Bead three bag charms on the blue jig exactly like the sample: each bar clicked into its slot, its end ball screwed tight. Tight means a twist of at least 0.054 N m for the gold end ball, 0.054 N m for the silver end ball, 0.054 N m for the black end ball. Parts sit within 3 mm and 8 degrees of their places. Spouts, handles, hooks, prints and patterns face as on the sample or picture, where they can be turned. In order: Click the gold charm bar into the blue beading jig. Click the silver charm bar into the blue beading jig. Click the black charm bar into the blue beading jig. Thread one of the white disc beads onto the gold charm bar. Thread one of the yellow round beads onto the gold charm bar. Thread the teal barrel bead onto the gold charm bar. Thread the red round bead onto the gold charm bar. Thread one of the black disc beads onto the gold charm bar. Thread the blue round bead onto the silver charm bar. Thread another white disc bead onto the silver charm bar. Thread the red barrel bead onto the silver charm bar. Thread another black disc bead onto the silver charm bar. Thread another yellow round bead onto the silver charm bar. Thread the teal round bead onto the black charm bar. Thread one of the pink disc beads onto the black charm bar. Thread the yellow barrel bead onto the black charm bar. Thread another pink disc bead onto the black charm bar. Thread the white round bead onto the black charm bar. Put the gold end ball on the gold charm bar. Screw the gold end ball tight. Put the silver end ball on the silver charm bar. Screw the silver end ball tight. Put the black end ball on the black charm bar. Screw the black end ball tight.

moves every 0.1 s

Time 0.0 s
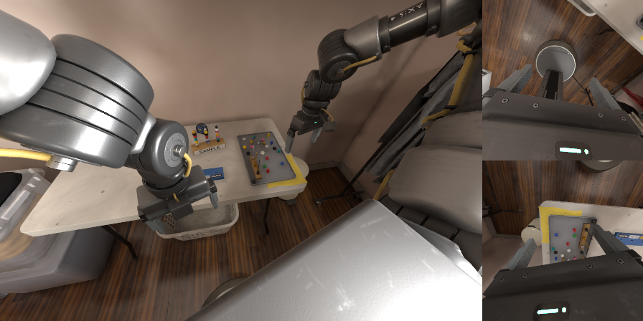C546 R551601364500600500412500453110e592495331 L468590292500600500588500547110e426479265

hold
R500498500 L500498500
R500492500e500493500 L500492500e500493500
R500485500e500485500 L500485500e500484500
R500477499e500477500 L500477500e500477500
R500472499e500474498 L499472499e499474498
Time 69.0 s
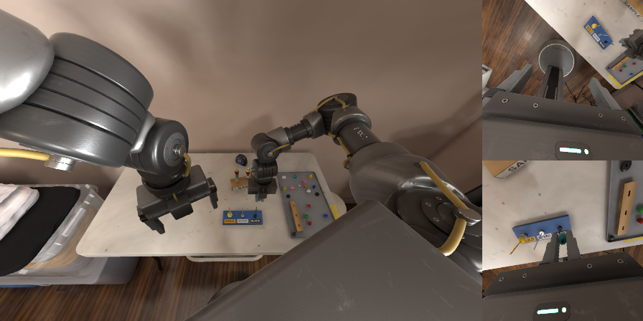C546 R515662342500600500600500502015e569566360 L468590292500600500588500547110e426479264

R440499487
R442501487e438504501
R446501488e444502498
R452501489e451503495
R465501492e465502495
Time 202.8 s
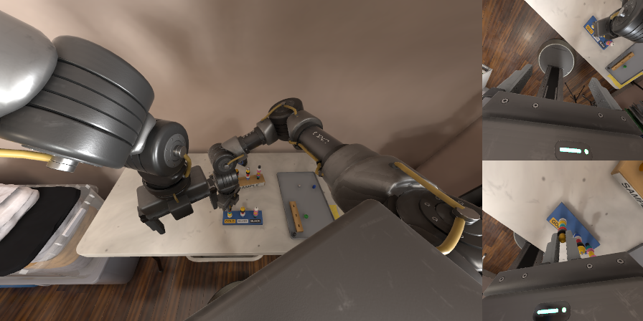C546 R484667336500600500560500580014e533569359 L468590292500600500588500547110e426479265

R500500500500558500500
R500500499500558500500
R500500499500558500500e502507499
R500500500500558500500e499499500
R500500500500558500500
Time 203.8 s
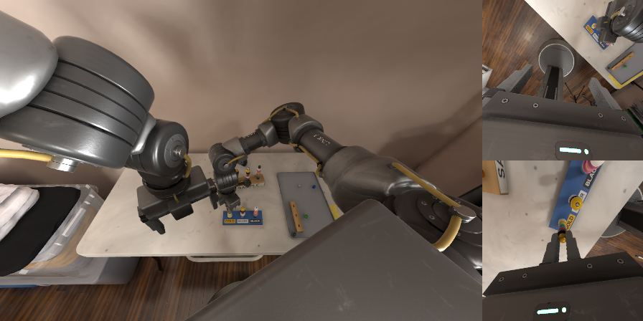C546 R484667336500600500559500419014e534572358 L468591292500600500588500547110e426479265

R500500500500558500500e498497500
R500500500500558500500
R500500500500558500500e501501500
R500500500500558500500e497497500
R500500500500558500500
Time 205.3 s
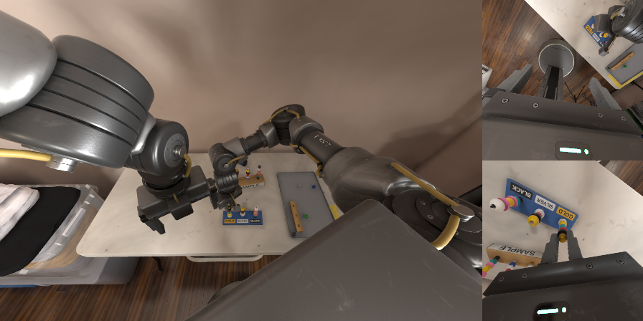C546 R484667336500600500423500436017e535574358 L468590292500600500588500547110e426479265

hold
hold
hold
R500500500500488500500
R500500500500467500500e496492501
R500500500500450500500
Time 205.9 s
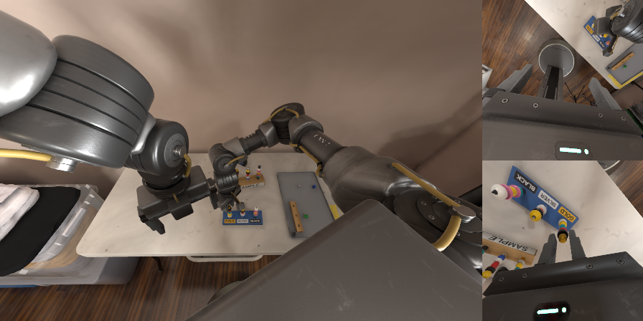C546 R484667336500600500444500417025e534573358 L468590292500600500588500547110e426479265

R499499500500444500500
R500500500500443500500
R500500500500443500500e495489501
R500500500500442500500
R500500500500442500500
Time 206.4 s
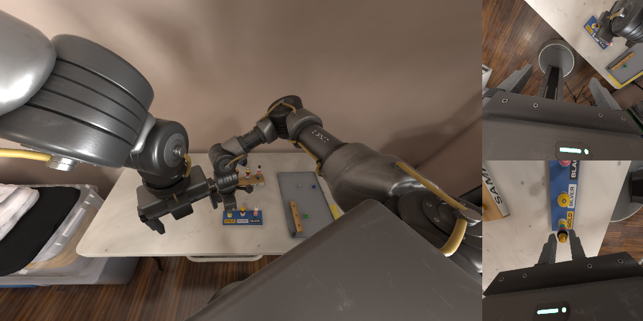C546 R484667336500600500537500407025e532568359 L468590292500600500588500547110e426479265

R500500500500442500500e494490500
R500500499500442500500
R500499500500441500500
R500499500500442500500e494488500
R500500500500442500500
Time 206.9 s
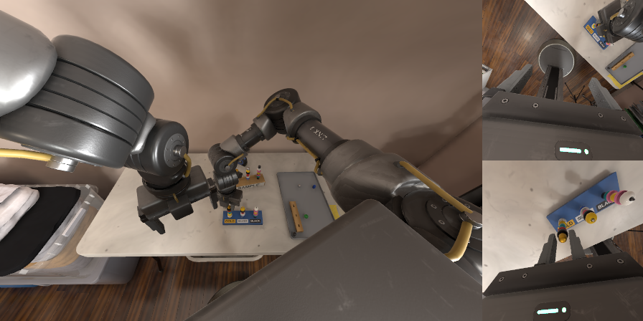C546 R484667336500600500598500479025e529563359 L468590292500600500588500547110e426479265

R500500500501442500500
R500500499500442500500e493490499
R500499500500442500500e498495500
R500499500500442500500
R500500500500442500500
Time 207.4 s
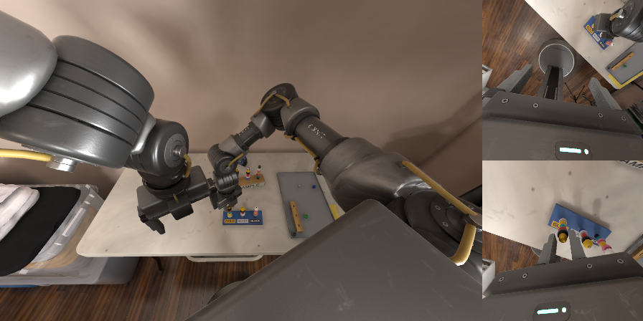C546 R484667336500600500572500569025e527559358 L468590292500600500588500547110e426479265

R500500500500442500500e501502500
R500500500500442500500
R501500500500455500500
R500500500500475500500
hold
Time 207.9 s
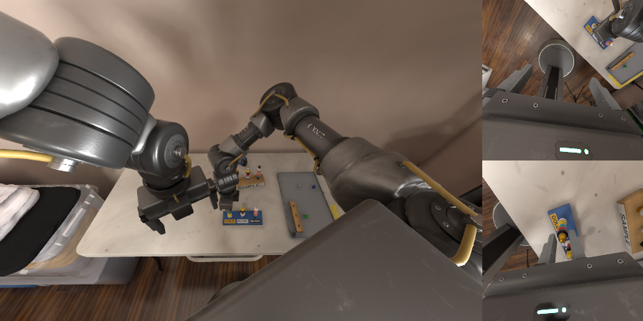C546 R484667336500600500509500600025e526559358 L468591292500600500588500547110e426479265

hold
hold
R500500500500500500475
hold
hold
hold
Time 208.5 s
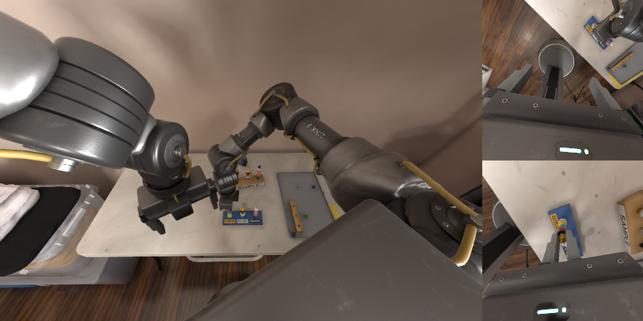C546 R484667336500600500508500600014e526559358 L468591292500600500588500547110e426479265

R500500500500504500500
R500500500500521500500
R500500500500540500500
R500500500500553500500
R500500500500555500500
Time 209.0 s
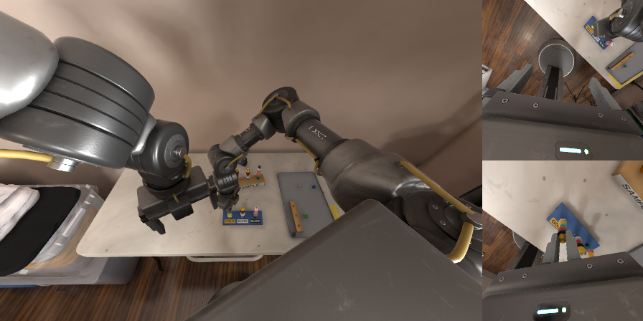C546 R484667336500600500558500581014e528562359 L468591292500600500588500547110e426479265

R500500499500555500500e506508501
R500500499500556500500
R500500499500555500500
R500500499500555500500
R500500499500555501500
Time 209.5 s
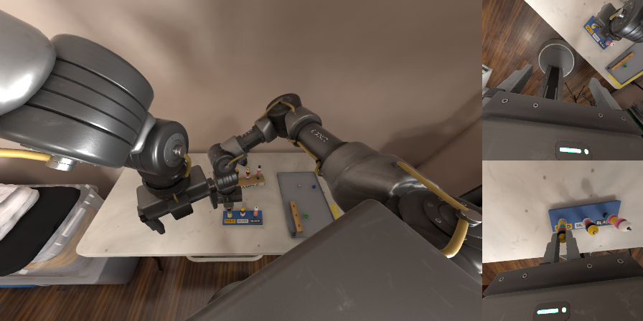C546 R484667336500600500600500501014e531566359 L468590292500600500588500547110e426479264

R500500499500556501500e506508500
R500500499500555500500
R500500499500555500500
R499500500500555500500
R500500500500555501500
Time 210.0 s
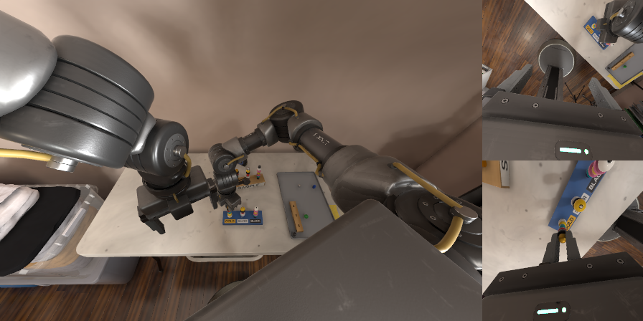C546 R484667336501600500560500420014e533571358 L468590292500600500588500547110e426479265

R500500500500555501500e504504500
R499500500500555500500e499496501
R499500500500555500500
R499500500500556500500e502503500
R499500500500556501500
